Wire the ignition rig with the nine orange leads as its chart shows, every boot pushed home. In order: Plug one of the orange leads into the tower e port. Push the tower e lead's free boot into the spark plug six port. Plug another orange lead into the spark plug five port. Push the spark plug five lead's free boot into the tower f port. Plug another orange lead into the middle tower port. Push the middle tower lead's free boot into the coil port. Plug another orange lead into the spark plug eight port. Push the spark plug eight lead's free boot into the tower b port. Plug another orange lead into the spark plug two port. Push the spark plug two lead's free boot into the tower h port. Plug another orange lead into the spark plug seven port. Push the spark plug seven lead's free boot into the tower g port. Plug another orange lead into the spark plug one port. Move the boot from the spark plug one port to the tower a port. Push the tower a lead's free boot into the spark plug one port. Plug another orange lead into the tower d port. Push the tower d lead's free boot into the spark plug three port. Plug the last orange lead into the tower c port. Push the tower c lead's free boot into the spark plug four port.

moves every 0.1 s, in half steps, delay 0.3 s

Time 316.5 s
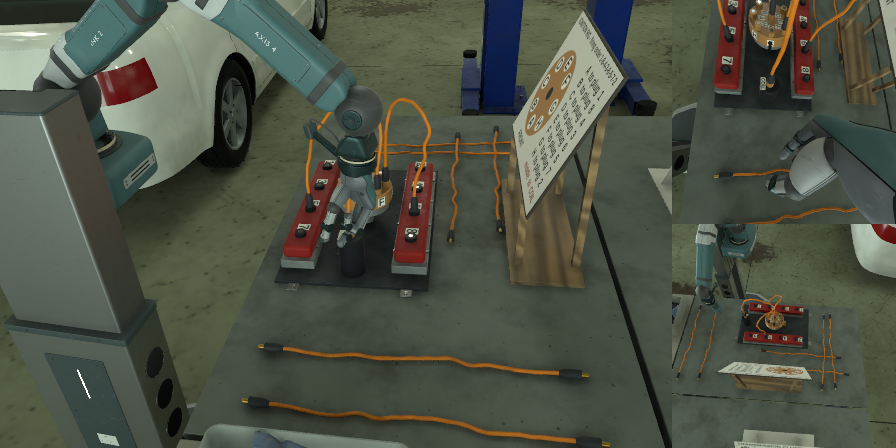C533 R490652468445577467559564549016t515525624i515569625m507543574e436542492

B545497424
B542497432
B537498439
B531498448
R500500500 B524499459
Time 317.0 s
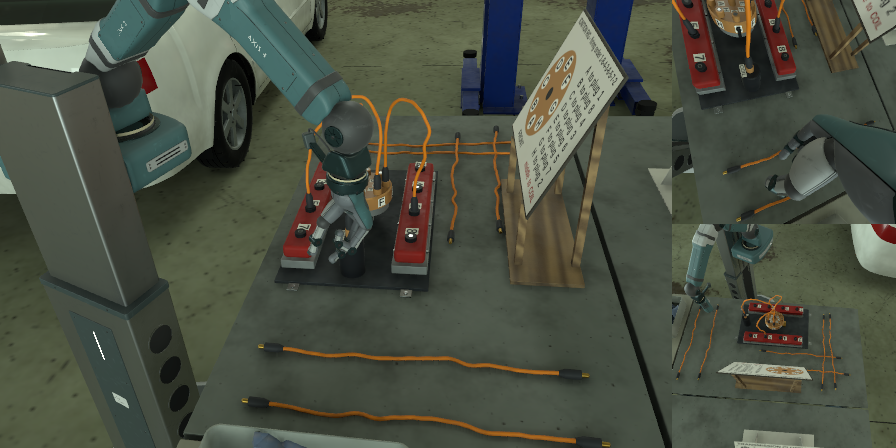C533 R485652457438577485571564529016t515525624i515569625m507543574e442542497

B517499472
B510499485
R501500501
hold
hold
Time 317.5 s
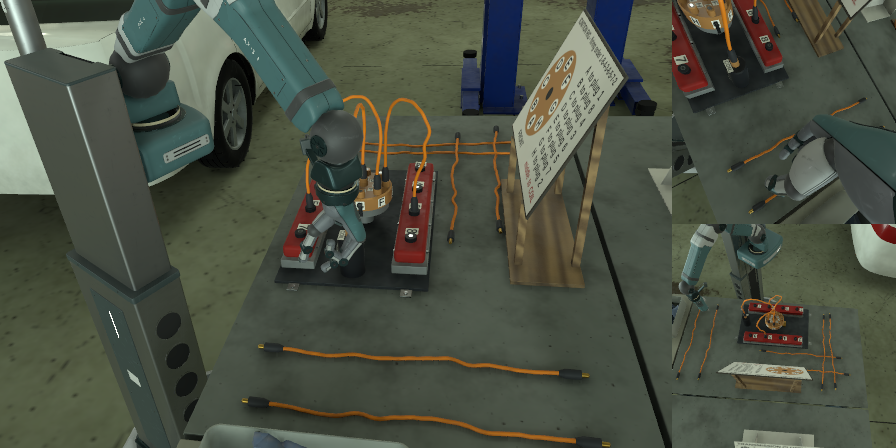C533 R483652453436577493575564520016t515525624i515569625m507543574e444542498

hold
hold
R495508503503494503500
R490516505507486507500
R485528508515478511500
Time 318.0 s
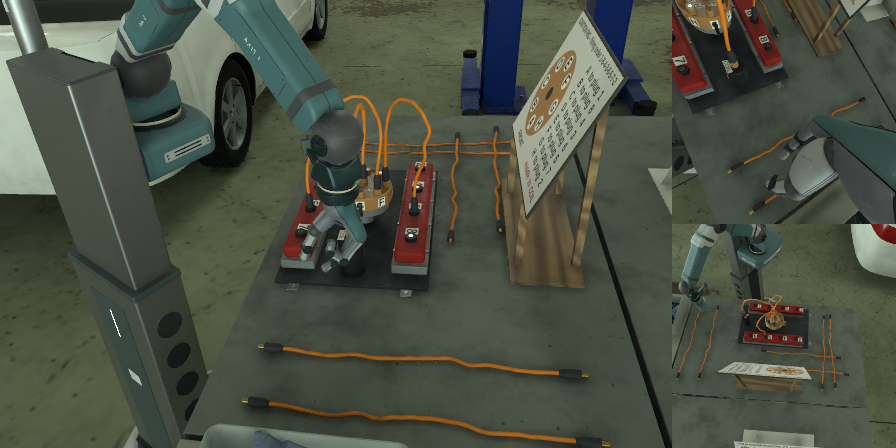C533 R483652453436577493575564519016t515525624i515569625m507543574e445542499

R479538511521470513500
R471548517526462516500
R467556519533456517500
R460564521542452516500
R459570522549450514500
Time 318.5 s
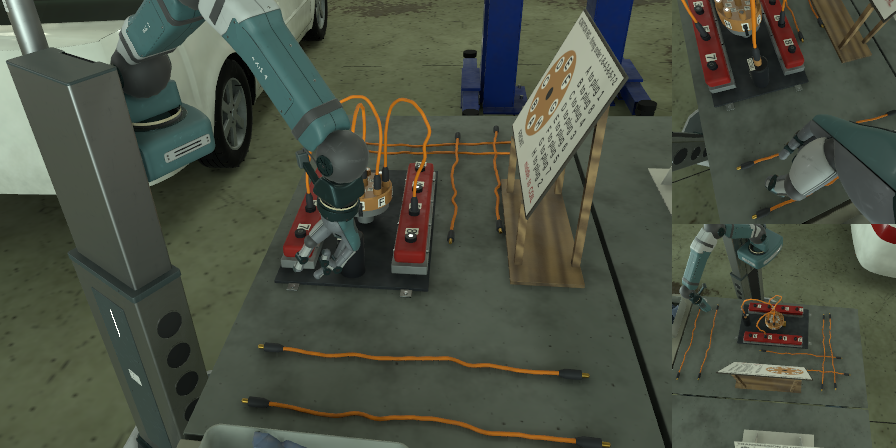C533 R479659455432573490564566540016t515525624i515569625m507543574e447547496

R457572524552450511500
R457570524554454508500
R460566521554460506500
R463562518551466503500
R470558516543474501500
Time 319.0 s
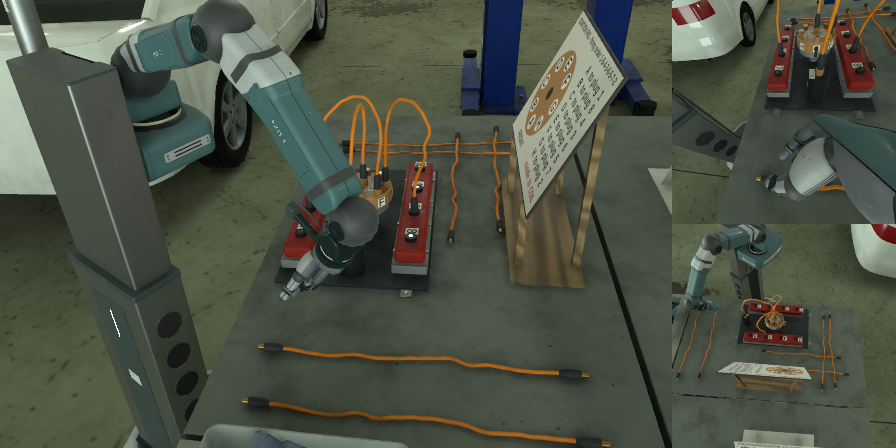C533 R468676460429569488529545584016t515525624i515569625m507543574e454566488

R478554512534480498500
R488546508520488499500
R493536505508496500500
R497518503503498500500
hold
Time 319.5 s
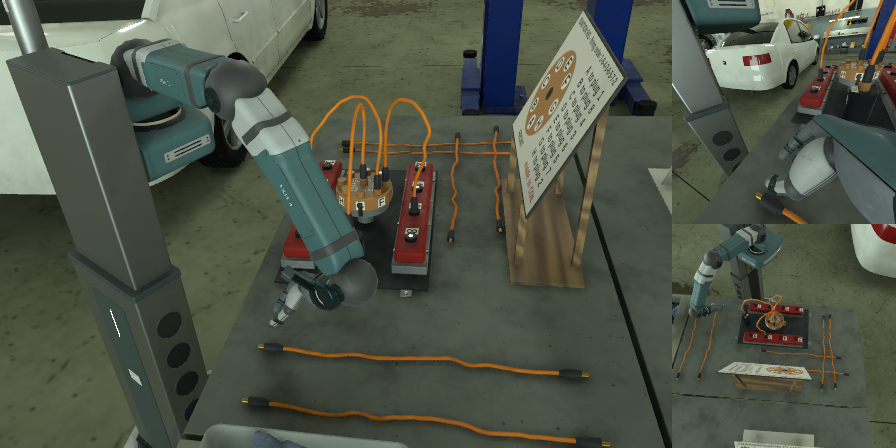C533 R460692464430571498505508600016t515525624i515569625m507543574e456591483

R501500501500500500500
hold
hold
hold
hold
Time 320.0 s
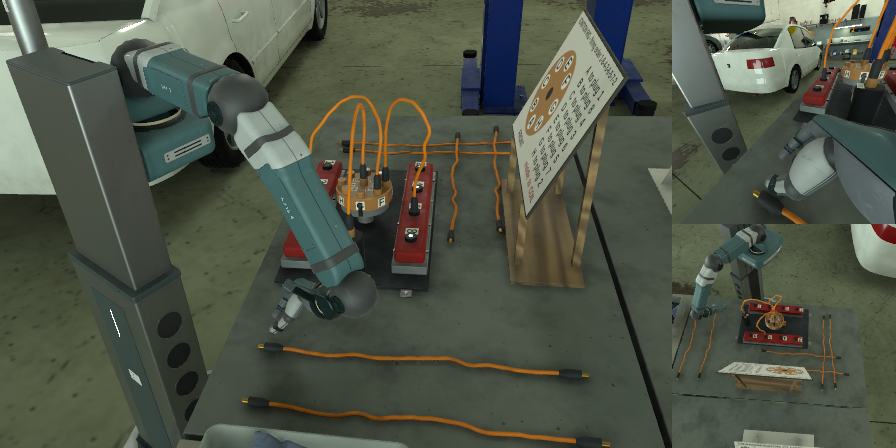C533 R460695465430571498504506600016t515525624i515569625m507543574e456594483

R498502490500502500500
R496504478500504500500
R494508468500508500500
R494514462499510501500
R496526469
R498532482500504500500
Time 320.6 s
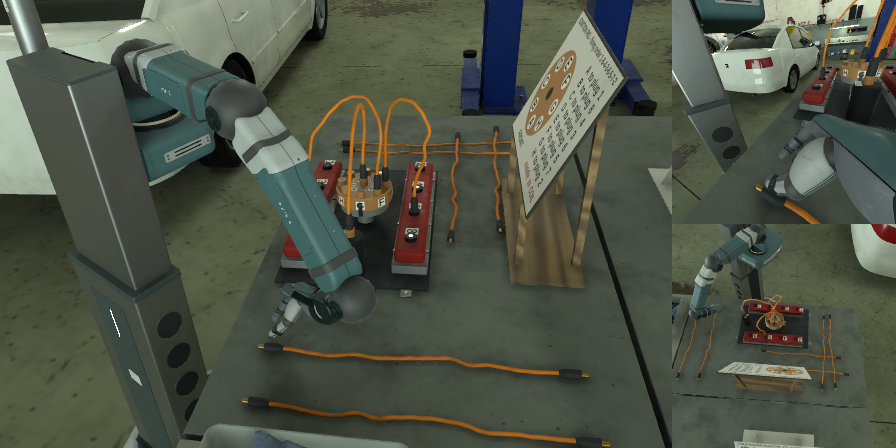C533 R459695461430571500507506600016t515525624i515569625m507543574e454597481

R500528494
R503520500
R501512501
hold
hold
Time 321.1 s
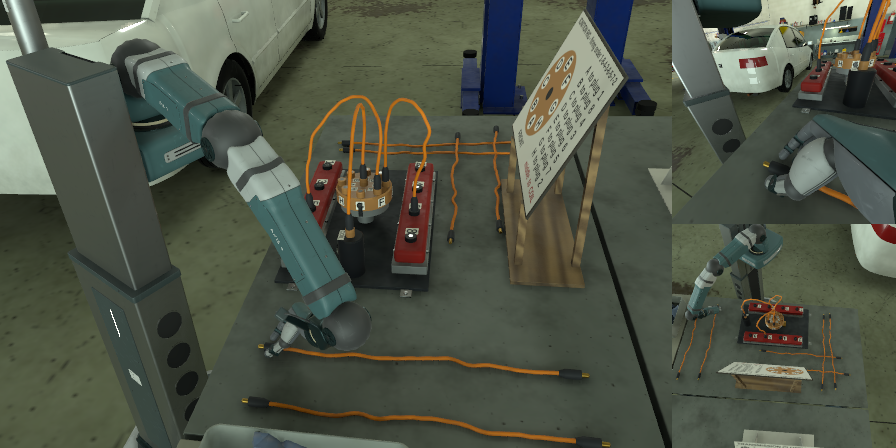C533 R458702456430571503511506599016t515525624i515569625m507543574e451609480

Ri500499500
Rt500506500i500495500
hold
Ri500494500
Rt500505500i501494500
Rt500505500i501494500
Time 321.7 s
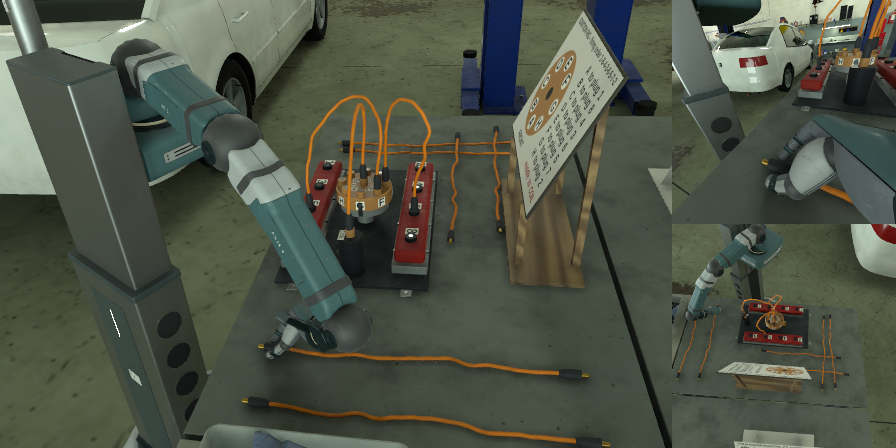C533 R458702456430571503511506599013t515527625i515567626m507543574e451610480

Ri501494500
Rt500501499i500498499
Rt500502499i500497499m500500499
Ri500498499m500500498
Rm500500497
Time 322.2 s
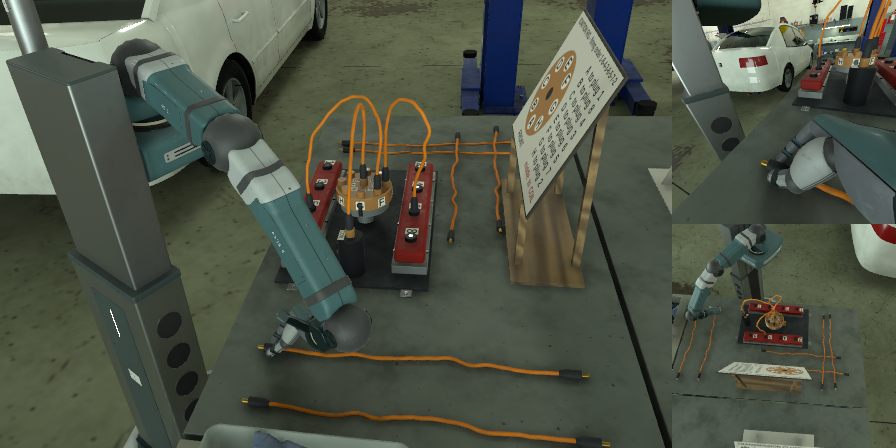C533 R458702456430571503511506599005t515532625i516561626m507543575e451609480

hold
R500502500
R500504500
R500506500
R501508501
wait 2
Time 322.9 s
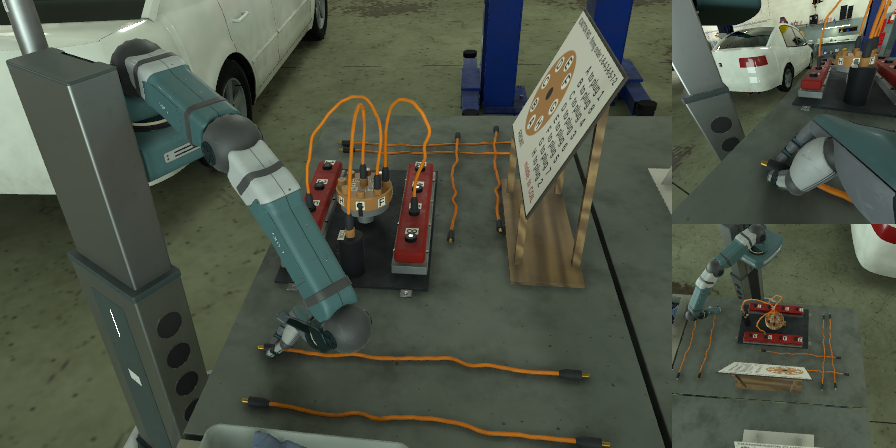C533 R458703456430571503511506599005t515532624i515561626m507544572e451610480

R500506500
hold
Rt500506499i500497499
Rt501516495i502487495m500500499
R500508500t502527490i504476490m500500497
Rt503533485i505470485
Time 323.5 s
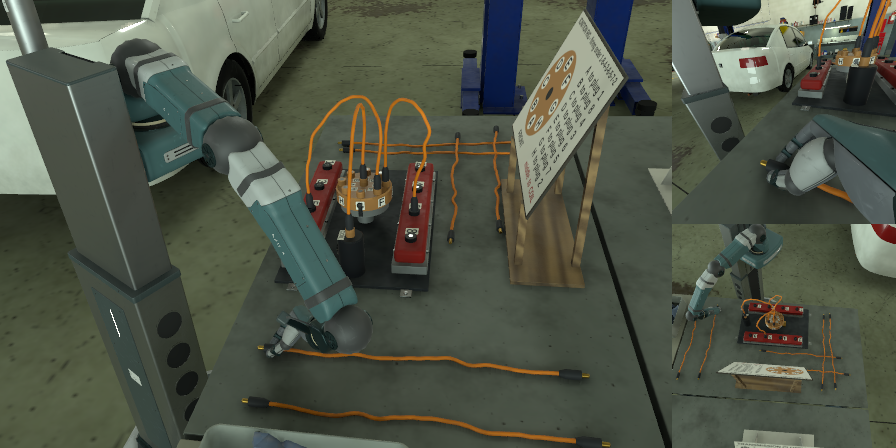C533 R458703456430571503510506599005t516532625i516560625m507544572e451611480

Rm500500497
R500508500i505471485m500500497
Rm500500497
R499508501500500500500m500500497
hold
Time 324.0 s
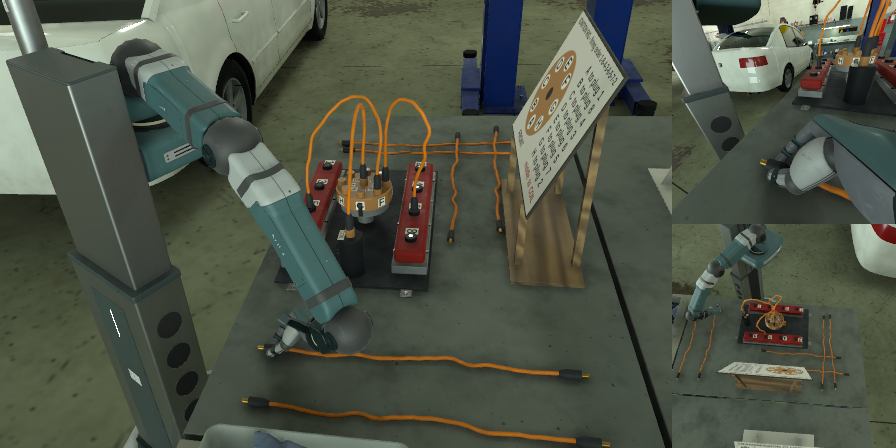C533 R458703456430571503511506599002t516534624i517559625m507544568e451611480

Rm500500497
hold
R499506501
R500496503m500501499
R502482507497500500500
R505460515491500498500
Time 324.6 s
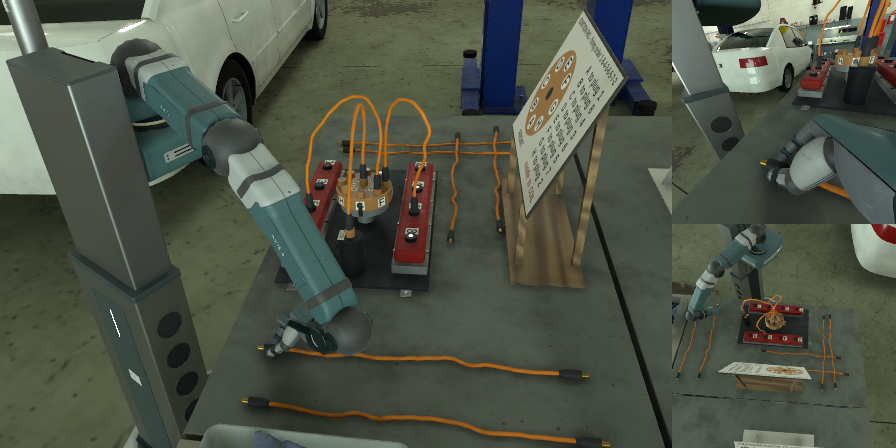C533 R458703456429571503511506599002t516534624i517559625m507544563e451612480

R508444526486498495500
R515434546475496491500
R519432563468496488500
R521436575464496484500
R520442582462496479500
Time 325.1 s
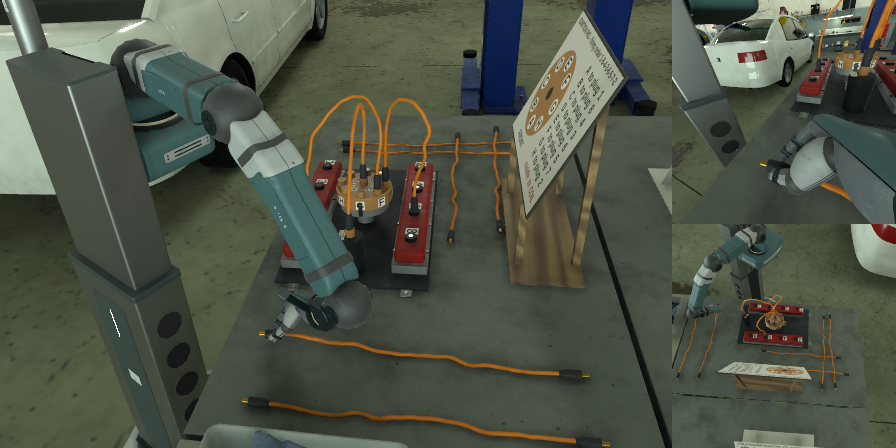C533 R460695460431572497510513599002t514534624i517559625m507545563e454597480

R519446584465494476500
R516450584468494476500t506532485
R514452583473492476500
R513454584476490476500
R514458586479488476500
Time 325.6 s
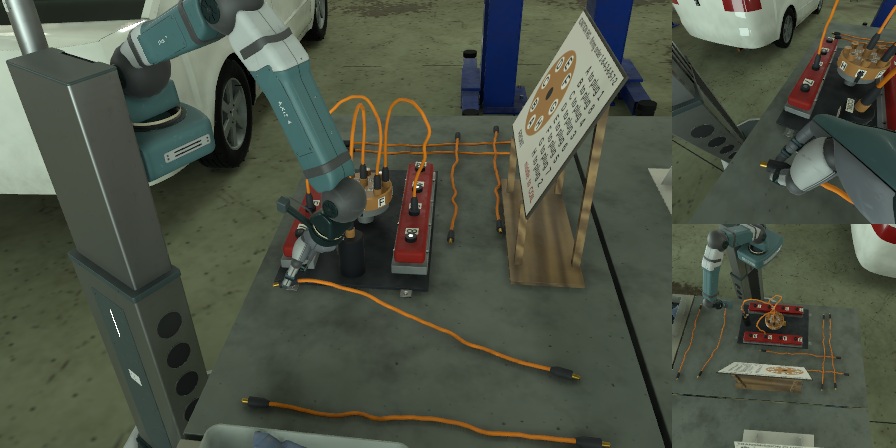C533 R467680480445578469510543590002t514534624i517559625m507545563e457558497

R514462586482488475500
R513466584486486477500
R514472583489484477500
R515478573492484479500
R516484560495486482500t508532485
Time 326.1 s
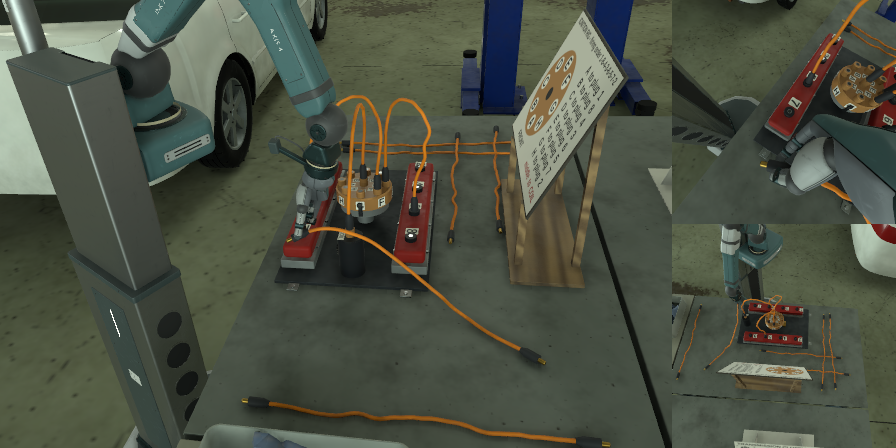C533 R472669504466579449514557581002t514534624i517559625m507545563e452535520

R514492542496490486500
R510496528498492490500
R506498514
hold
hold
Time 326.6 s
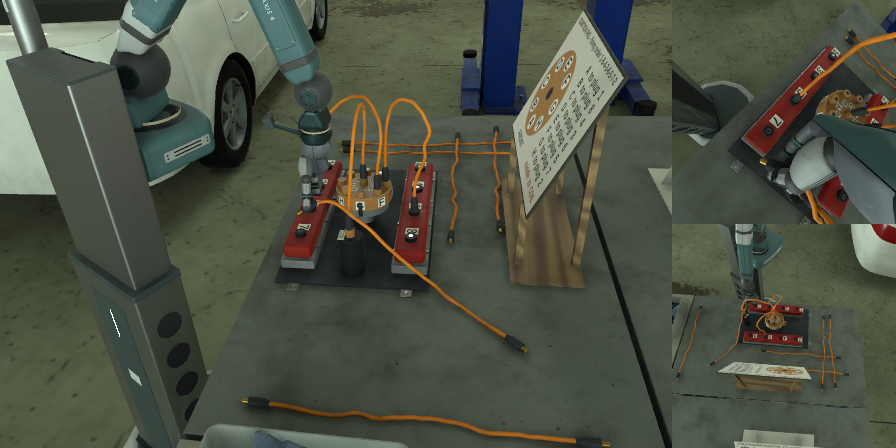C533 R477665520487580441514560579003t518534624i517559625m507545563e446526535

R500500500t502532485
hold
hold
hold
hold
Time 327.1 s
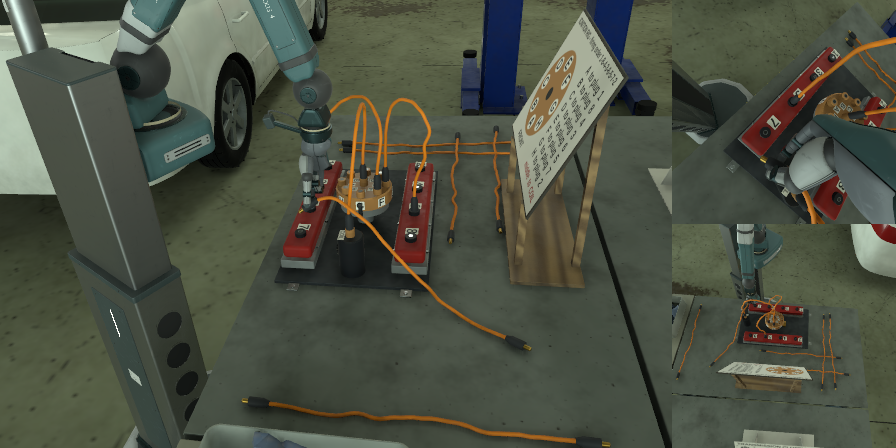C533 R477664521487580441513560579003t519534624i516559625m507545563e446526536

hold
Rt500532485
hold
hold
hold
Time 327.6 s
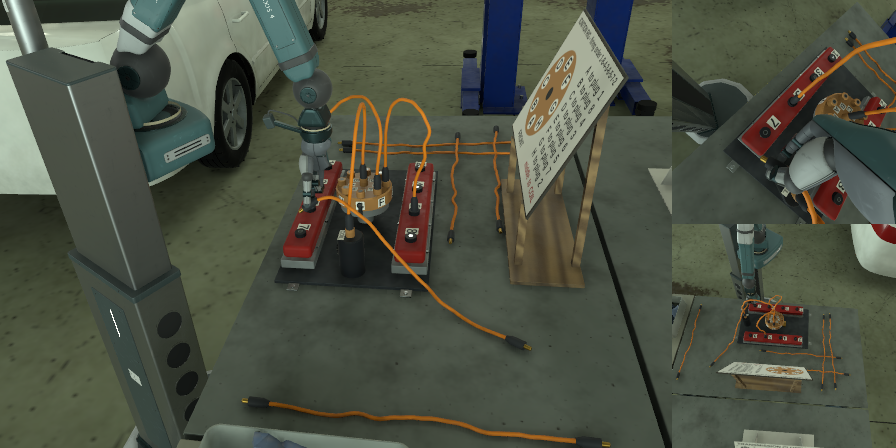C533 R477664521487580441513560579003t519534624i516559625m507545563e446526536

R505500510500498497500
R512498522498496493500
R525496536498494485500
R535498542497496479500
R553502537499502472500
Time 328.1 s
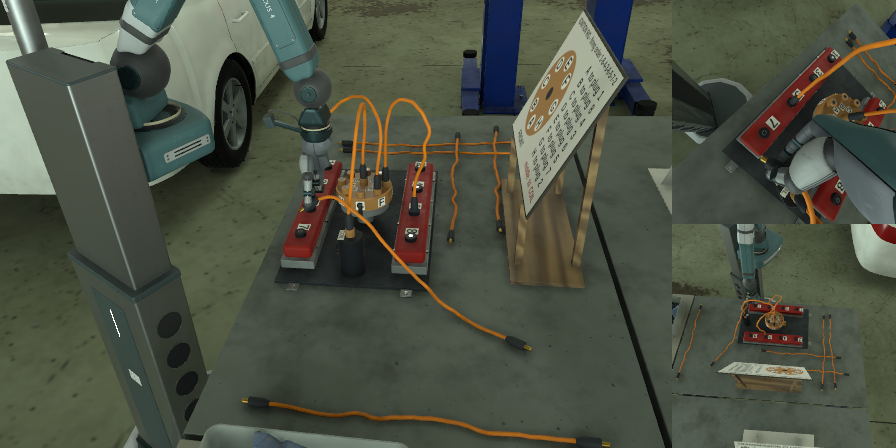C533 R478664523490580441514560579003t519534624i516559625m507545563e446525537

R568504526500508465500t499532485
R576508512501514460500
R576510499502520459500
R577512489505524459500
R577514480505524459500
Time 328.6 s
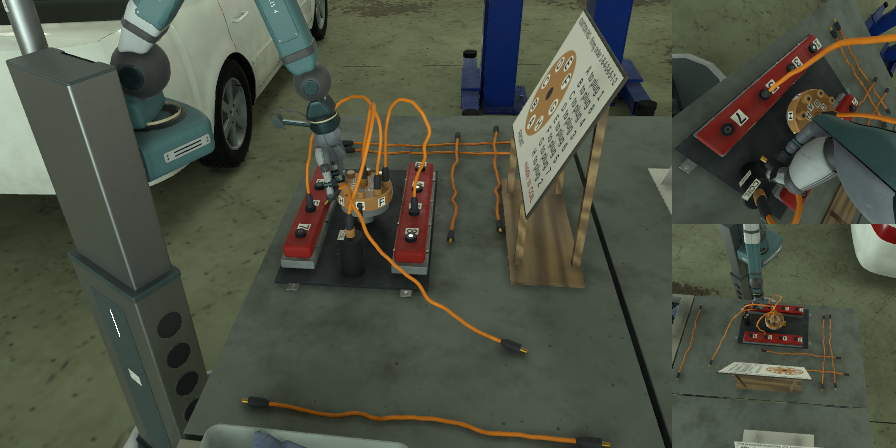C533 R493665530508579440533555577003t519534624i516559625m507545563e447526542

R575516476506524457500
R574516475508524456500
R572520474509524457500
R568524472508520459500
R557530476507516463500
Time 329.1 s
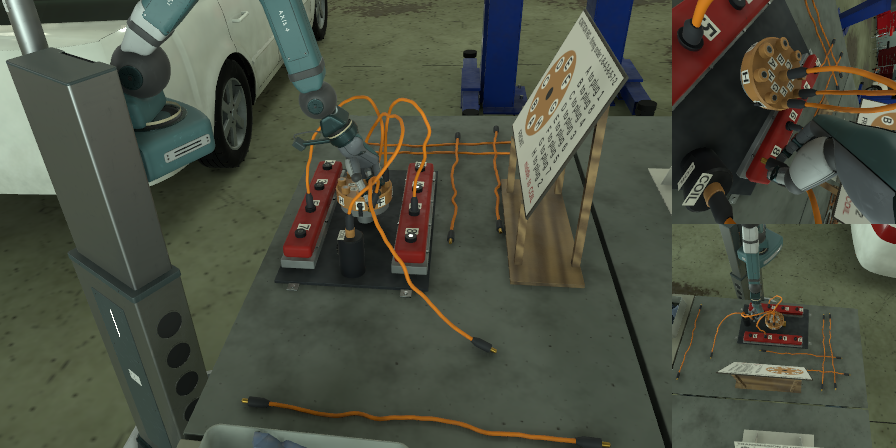C533 R512668526522577440563536569003t518534624i516559625m507545563e454532539

R544534481504510471500
R525534487500504482500
R511530494500502492500
R503518500500500497500
R500506500
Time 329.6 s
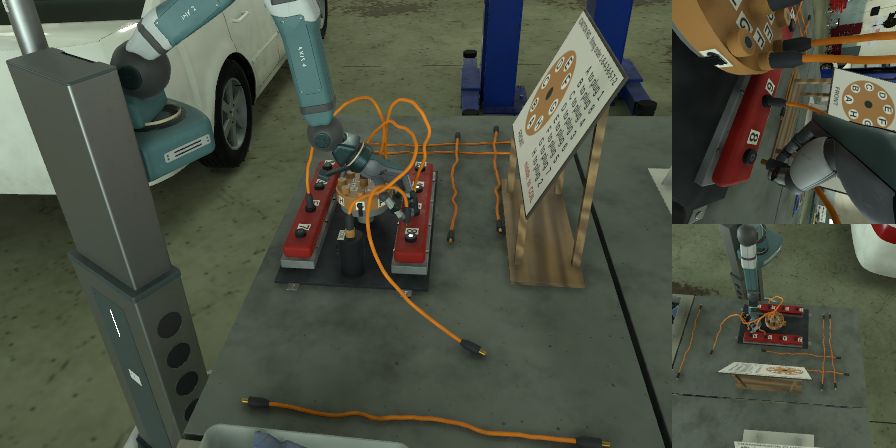C533 R527675519536572440580510559002t516534624i516559625m507545563e466545535

hold
hold
hold
hold
hold
